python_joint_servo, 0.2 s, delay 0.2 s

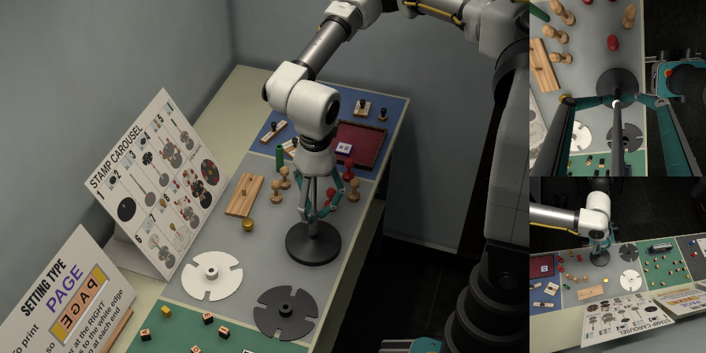R joints 87 36 -100 114 -102 80 114, 397 -58 100, 0 0 -100, -83 56 0, 14, tips 0 -14 199, 11 6 199, -12 7 199. Torso joints 306. Base. Camera 74 830 1140, 31 -64 -70, -91 -40 -4
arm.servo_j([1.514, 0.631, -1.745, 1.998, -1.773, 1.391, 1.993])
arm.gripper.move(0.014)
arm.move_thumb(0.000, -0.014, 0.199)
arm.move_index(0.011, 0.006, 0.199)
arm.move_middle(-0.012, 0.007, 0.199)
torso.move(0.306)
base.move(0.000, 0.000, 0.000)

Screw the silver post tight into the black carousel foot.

arm.servo_j([1.499, 0.632, -1.730, 1.997, -1.780, 1.401, 2.322])
arm.gripper.move(0.000)
arm.move_thumb(0.000, -0.008, 0.197)
arm.move_index(0.002, 0.003, 0.196)
arm.move_middle(-0.004, 0.002, 0.196)
